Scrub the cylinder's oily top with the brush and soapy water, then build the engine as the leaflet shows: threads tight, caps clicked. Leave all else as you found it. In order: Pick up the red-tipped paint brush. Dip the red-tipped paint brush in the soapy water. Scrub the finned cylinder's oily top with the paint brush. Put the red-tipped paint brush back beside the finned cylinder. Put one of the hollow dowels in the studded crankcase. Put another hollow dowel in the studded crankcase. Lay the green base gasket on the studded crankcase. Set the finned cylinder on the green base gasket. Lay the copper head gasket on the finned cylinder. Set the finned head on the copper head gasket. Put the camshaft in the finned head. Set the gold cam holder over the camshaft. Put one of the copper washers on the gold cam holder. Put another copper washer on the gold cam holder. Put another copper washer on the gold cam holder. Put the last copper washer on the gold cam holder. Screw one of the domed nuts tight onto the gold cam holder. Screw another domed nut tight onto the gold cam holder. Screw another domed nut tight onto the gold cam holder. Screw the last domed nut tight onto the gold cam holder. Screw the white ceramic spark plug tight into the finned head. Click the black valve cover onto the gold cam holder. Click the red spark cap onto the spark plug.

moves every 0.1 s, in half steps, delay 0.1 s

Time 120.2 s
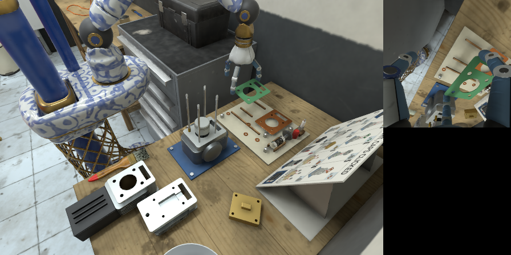C547 R539617423503600498557497418131t500429647i565536646m435536646e469516448

R443416446494500498500i478496503m521496503e438444493
R442420446494500498500m522495502
R440422443494500498500i477495502
R439426442494500498500i476495502m523495502
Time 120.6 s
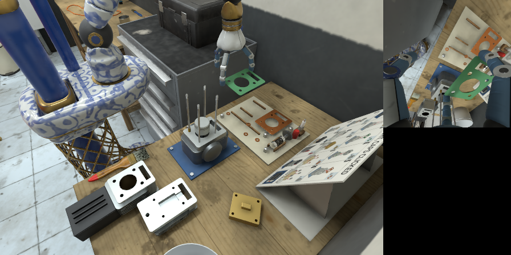C547 R528601413506600495557492418130t500429647i565536646m435536646e459507447

R437428442494500498500m524496502
R434432438494500498500i475496503
R431438433494500498500m525496503
R428446432494500498500i474496503m526496503
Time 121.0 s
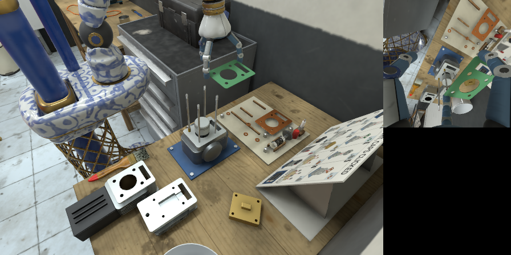C547 R514586399509599491556488418130t500429647i565535646m435535646e443498442

R428458432493500497500i473496503m527496503
R431490433493500497500
R440524443494500500500i472496503m528497503
R464538465i471496503m529497503
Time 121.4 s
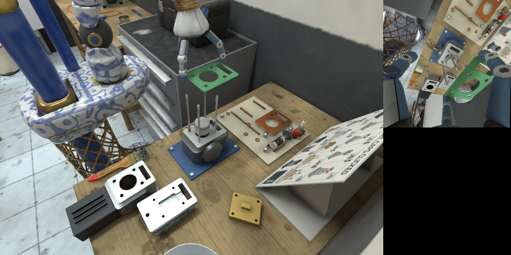C547 R499580385512598487556482419130t500429647i565535646m435535646e428493437

R486534486
R497520497498500499500i470496502m530496502
Ri469496502m531496502
hold
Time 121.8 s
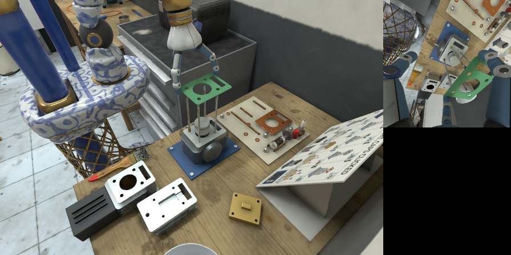C547 R495587381512598485556481419130t500429647i565535646m435536646e428494436

Ri468496502m532495502
R502502501i467496502
R500512500500502500500m533495502
R501522498498504499500i466496502m534495502
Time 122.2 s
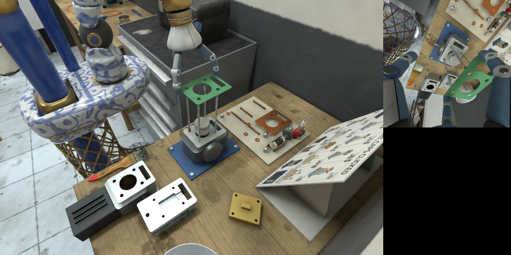C547 R495587381512598485556481419130t500429647i565536646m435536646e428494436

R501522498
R500518500i465496502m535494502
R500520500m536494502
R498530499i464496501
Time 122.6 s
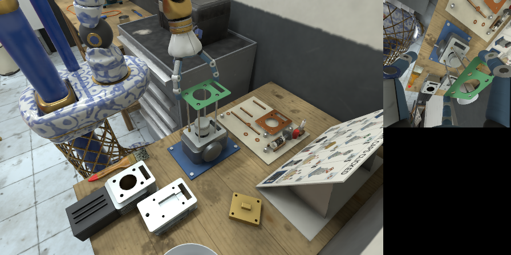C547 R496592381512598484555480419130t500429647i564536646m435536646e431494436

R498552499i463495501m537494502
R500574500m538494502
R500582500499502502500i462495501
R498578499m539493501
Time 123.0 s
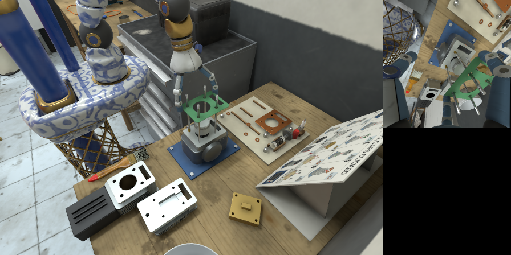C547 R496605381511598484555481419130t500429647i564536646m435536646e438496436

R498560499i461495501
R498542499m540493501
R498534499i460494501m541493501
R499532502
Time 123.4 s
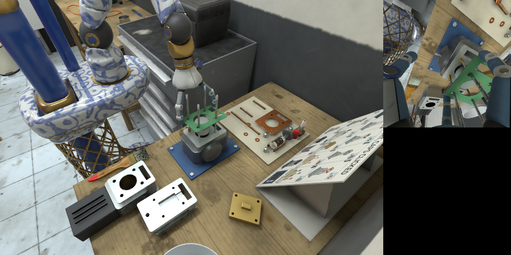C547 R496618381511598484554481418130t500429647i564536646m435536646e448500434

R500534500i459494500m542492501
R498534499i458494500
R497522501m543492500
Ri457494500
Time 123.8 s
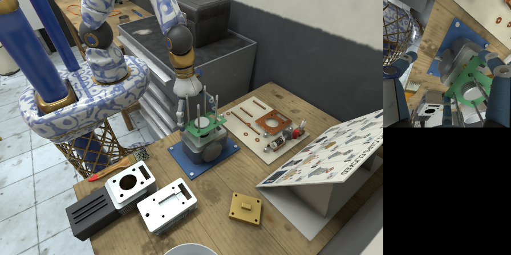C547 R496625381511598484555481418130t500429647i565536646m436537646e452503432

Rm543491500
Ri456493500m544490500
R500498500502500501500i455493500
R501498498511500504500m545490500
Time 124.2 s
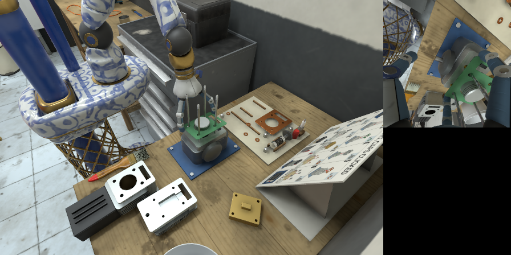C547 R496625381511598485555481418130t500429647i565536646m436537646e453503432

R501500498520498510500i454493499
R501500498519498512500m546489499
R502502501516500508500i453493499
R500502500511500504500m547489499
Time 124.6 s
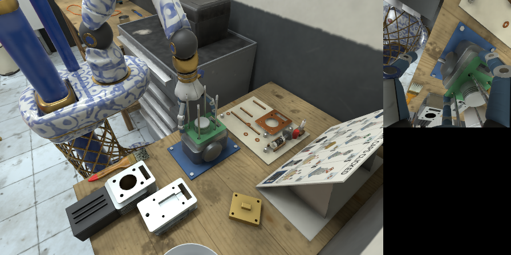C547 R496625381504600496556495418130t500429647i564536646m436536646e455505428

R500504500504500501500i452493499
hold
R500502500i452492499m548490499
Ri451492499
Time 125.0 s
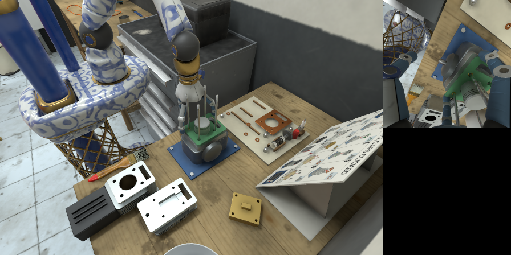C547 R496626381503600500556498417130t500429647i564536646m436536646e457506426

hold
hold
R500504500i450492499m548491499
R500508500
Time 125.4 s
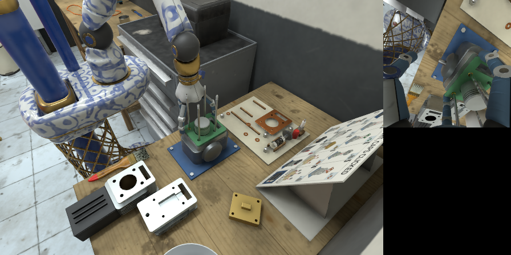C547 R496626381503600500556498417130t500429647i564536646m436536646e457507426

hold
Ri450493498
hold
hold
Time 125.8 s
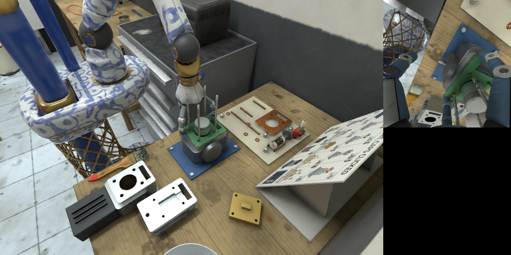C547 R496627381503600500556498417130t500429647i564536646m436536646e457507426

Rt500493500i455497502m544495503
Rt500489500i460500506m539499506
Ri462501507m537501507
R500500500i463501506m535501506
Ri465500505m534500505
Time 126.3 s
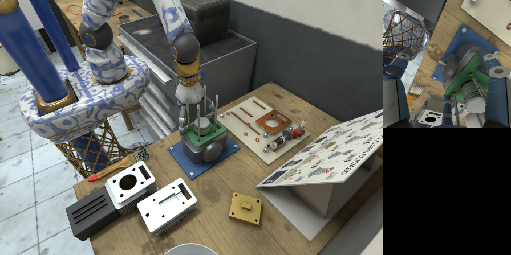C547 R495627382503600500556498417139t500419647i565540649m435538649e457507426

Ri466500504m533499504
Ri467500503m532499504
Ri469500503m531499503
Ri470500503m529499503
Ri471500503m528499503
Ri473500502m527499503
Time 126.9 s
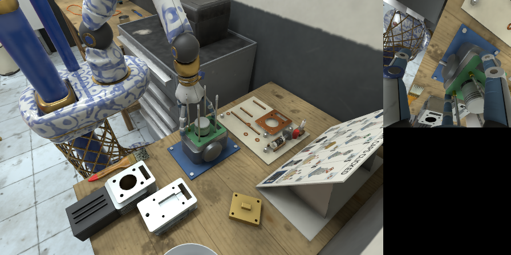C547 R495627382503600500556498417141t500418646i565540649m435540649e457507426

Rt500507500i497501500m503500500
Rt500512500i504501498m497501498
Rt500512500i505501498m495501498
Rt500500501i499497501m501498501
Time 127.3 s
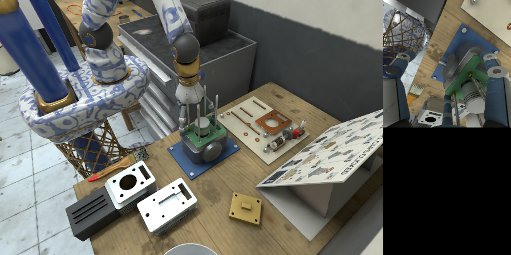C547 R495627381503600500556498417138t500427647i568541648m433540648e457507426

Rt500504502i487491503m512491503
Rt500511503i478487505m522486505
Rt500514502i478487503m522487503
Rt500504500i487494502m513495502
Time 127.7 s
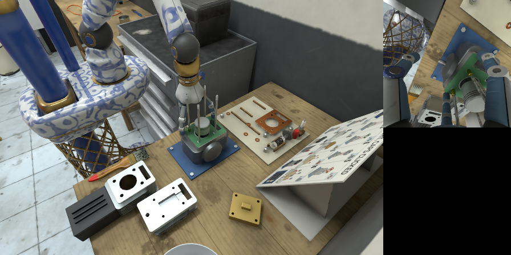C547 R496627381504600499556497417123t500436649i563535649m436534649e457507426

Rt500494499i497500500m505501500
Rt500491499i499501500m502502500
hold
Rt500501499i495498500m507498500
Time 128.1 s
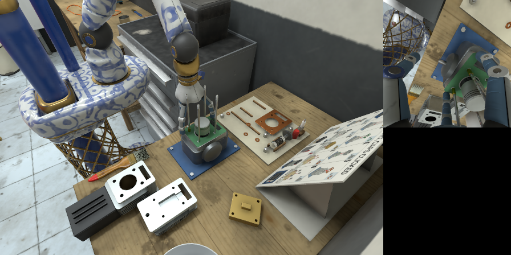C547 R495626381504600499556497417124t500432649i561535649m437534649e457507426

Rt500503499
Ri495497500
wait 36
R499496504
R494484510
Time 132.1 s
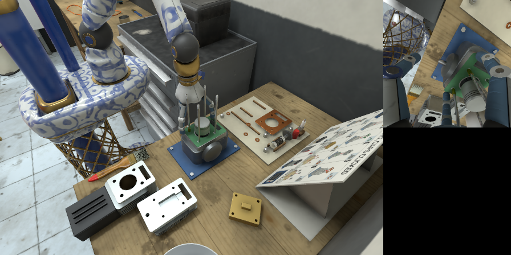C547 R495626381504600499556497417121t500435648i560535648m438534648e457507426

R486468520t500502500i494497501m507497501
R478452534t500504500i495497500m506497500
R465440540502502501500t500505500i494497500m506497500
R454434536502506501500t500496499i506504498m496503498
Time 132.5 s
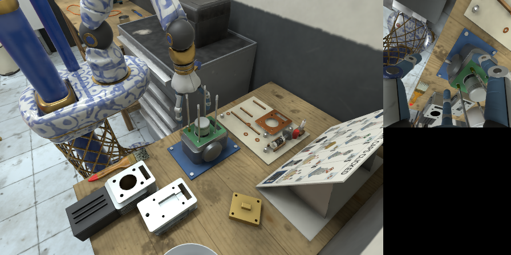C547 R492618387504600499556497417108t500437648i554531649m446531648e450502430

R444448506499514502500t500494499i506504498
R435474462499524502500
R434494432502532501500
R435500424502534501500
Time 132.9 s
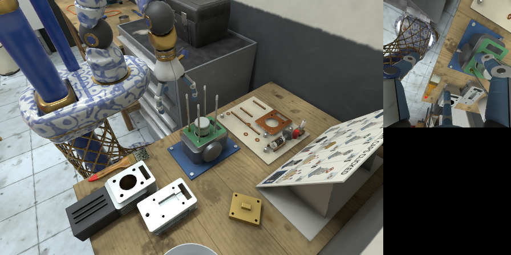C547 R479609384503600499544498410118t500433647i558534647m442533647e435496433

R444500434499528502500
R457500451499522502500
R473500470499514502500
R488500487
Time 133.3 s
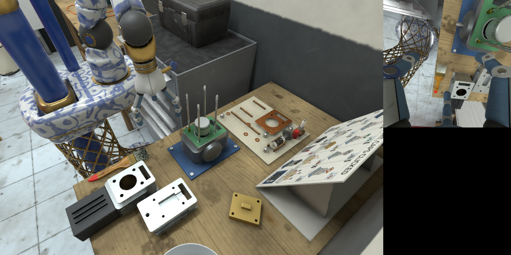C547 R467610371503600499526499403119t500432647i559534647m442534647e436496428

hold
hold
hold
B499498500
B497493500
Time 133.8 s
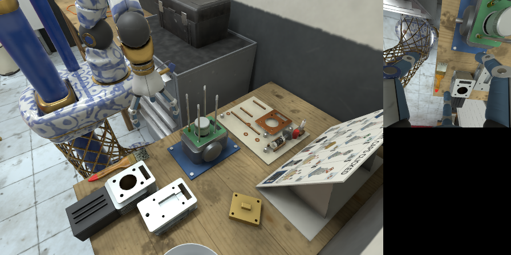C547 R467610370503600499525498403119t500432647i559534647m442534647e436496428

B494486500
B490478501
B487472501
R501500498 B485468501
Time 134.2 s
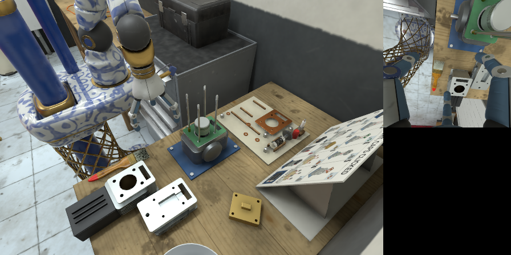C547 R468610365503600499525498403119t500432647i559534647m442534647e437496421

B484465501
B484463501
B484464500
B485467500
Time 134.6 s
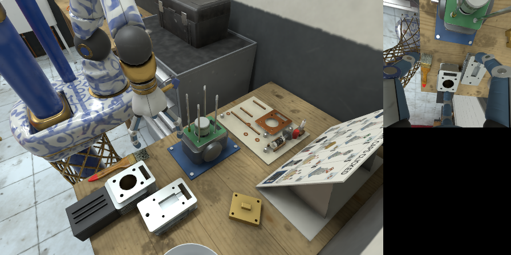C547 R471610348503600499525498403119t500432647i559534647m442534647e440496405

B487470501
B489475501
B491482501
B495489500
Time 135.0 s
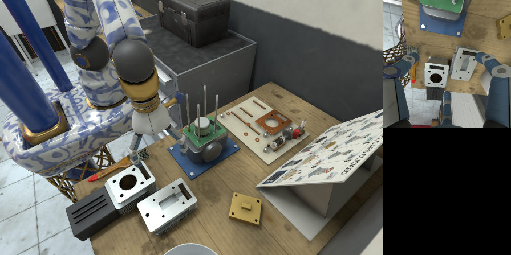C547 R474610334502600499525498403119t500432647i559534647m442534647e443496391

hold
hold
hold
hold
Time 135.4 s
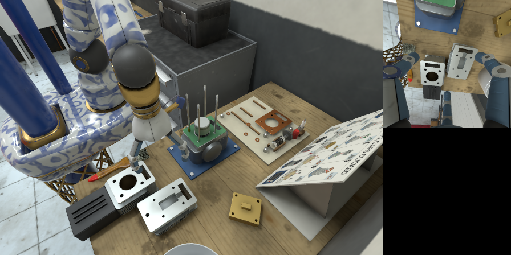C547 R475610331502600499525498403119t500432647i559534647m442534647e443496388

hold
hold
R493504502500470500500
R485508501499438502500
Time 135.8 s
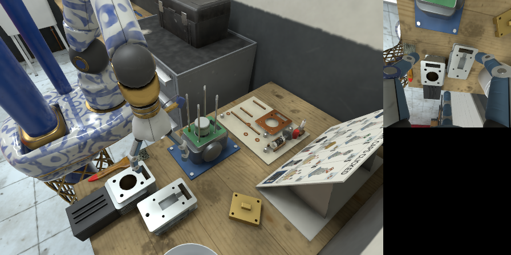C547 R474610331503600499525498403119t500432647i559534647m442534647e443496388

R481508499499428502500
R483508500499428502500
R483508500499428502500
R483510500499428502500
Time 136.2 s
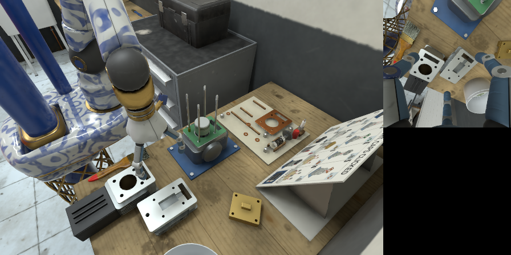C547 R471611331502600499569498428119t500432647i559534647m442534647e441496386

R483510500500428500500
R483510500500428500500
R483508500499428502500
R483510500499428502500
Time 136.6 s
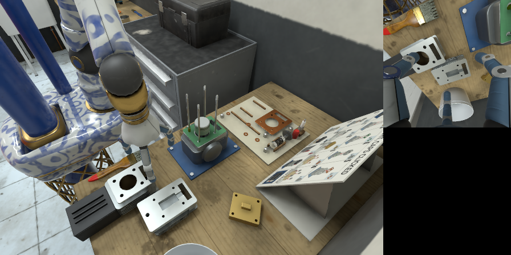C547 R467614331502600500597498475119t500432647i559534647m442534647e439496384

R483510500499428502500
R483510500500428500500
R485510501500428500500
R483512500499428502500
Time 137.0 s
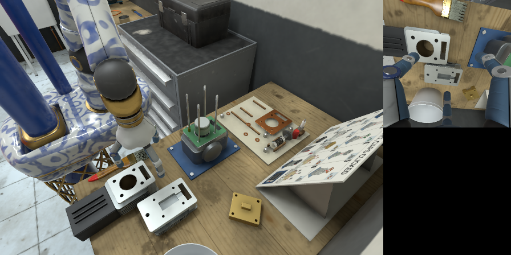C547 R463616331501600500595499530119t500432647i559534647m442534647e438496382

R483512500499428502500
R483512500500428500500
R482512502500428500500
R482514502500428500500
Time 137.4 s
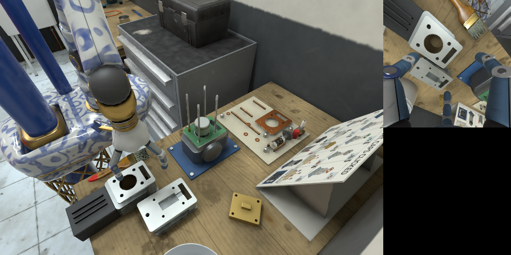C547 R460619331501600500566499576119t500432647i559534647m442534647e436496380

R485516501500428500500
R485518501499428502500
R485522501499434502500
R485524501500444500500
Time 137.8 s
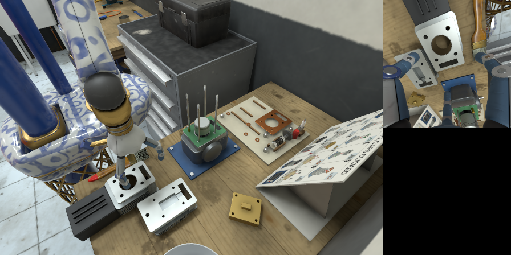C547 R455623331500600500510500600119t500432647i559534647m442534647e436497376

R492516499500468500500
R498506499500490500500
hold
hold
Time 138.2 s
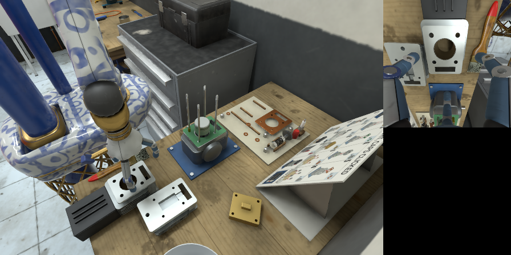C547 R454626331500600500489500599119t500432647i559534647m442534647e436497374

R502514494
R504528491
R503538493e508516462
R501540498e503518458
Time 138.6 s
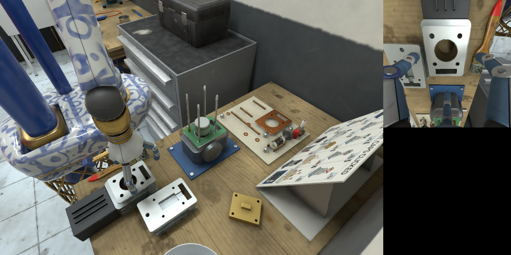C547 R454629330500600500490500599119t500432647i559534647m442534647e438499371

R498534499e503516465
R500526500
hold
R499502502
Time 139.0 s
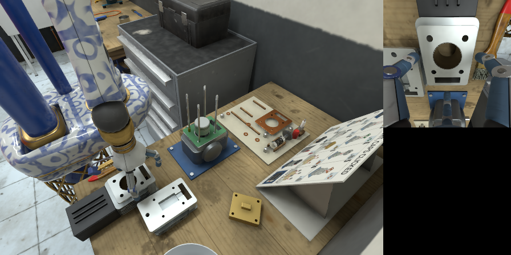C547 R454637329500600500490500599119t500432647i559534647m442534647e439502364

hold
R500500500
Rt500511500i492495500m498501500
Rt500532500i473484500
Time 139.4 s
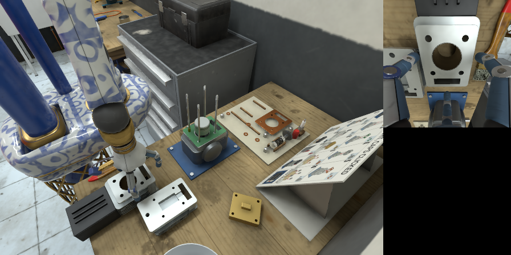C547 R454637329500600500490500599119t500433647i558534647m442534647e439503363

Ri477487503
Rt500504499i472483497
Rt500524497i474479497
Rt500539493
